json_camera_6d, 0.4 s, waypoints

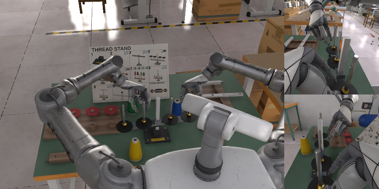R 215 46 1311, -10 98 15, -98 -12 15, 17, tips 15 28 134, 17 74 135, 7 47 80, -11 43 71. L -1 65 1289, 22 97 7, -94 23 -27, 17, tips 15 -27 134, 16 -74 135, 7 -47 80, -11 -43 71. Base. Camera 1028, -1 -77 -64
{"right": {"position": [0.215, 0.046, 1.311], "rotation": [-0.168, 0.130, -0.977, -0.981, -0.123, 0.152], "gripper": 0.017, "thumb": [0.015, 0.028, 0.134], "index": [0.017, 0.074, 0.135], "middle": [0.007, 0.047, 0.080], "ring": [-0.011, 0.043, 0.071]}, "left": {"position": [-0.001, 0.065, 1.289], "rotation": [0.275, 0.005, -0.962, -0.937, 0.228, -0.266], "gripper": 0.017, "thumb": [0.015, -0.027, 0.134], "index": [0.016, -0.074, 0.135], "middle": [0.007, -0.047, 0.080], "ring": [-0.011, -0.043, 0.071]}, "base": [0.000, 0.000, 0.000]}

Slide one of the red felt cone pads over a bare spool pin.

{"right": {"position": [0.242, 0.021, 1.292], "rotation": [-0.251, 0.131, -0.959, -0.954, -0.200, 0.222], "gripper": 0.017, "thumb": [0.015, 0.028, 0.134], "index": [0.016, 0.073, 0.135], "middle": [0.007, 0.047, 0.080], "ring": [-0.011, 0.043, 0.071]}, "left": {"position": [-0.031, 0.045, 1.292], "rotation": [0.276, -0.001, -0.961, -0.935, 0.229, -0.269], "gripper": 0.027, "thumb": [0.014, -0.019, 0.134], "index": [0.016, -0.082, 0.135], "middle": [0.007, -0.047, 0.080], "ring": [-0.011, -0.043, 0.072]}, "base": [0.000, -0.001, 0.000]}
